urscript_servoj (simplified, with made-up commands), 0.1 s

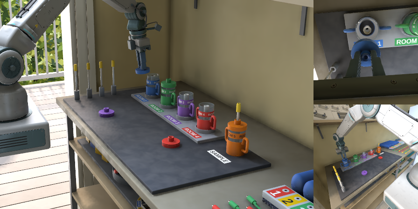R joints -26 46 0 74 -4 54 27, 648 270 161, 12 0 -99, 2 -100 0, 18. Torso joints 539. Base. Camera -119 -1502 656, 40 86 -33, 91 -42 0
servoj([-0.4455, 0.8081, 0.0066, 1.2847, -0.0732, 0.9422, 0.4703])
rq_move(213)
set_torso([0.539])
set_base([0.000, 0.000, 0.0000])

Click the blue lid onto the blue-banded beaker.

servoj([-0.4234, 0.8656, 0.0043, 1.1411, -0.0755, 1.0059, 0.4426])
rq_move(227)
set_base([0.000, 0.000, 0.0001])
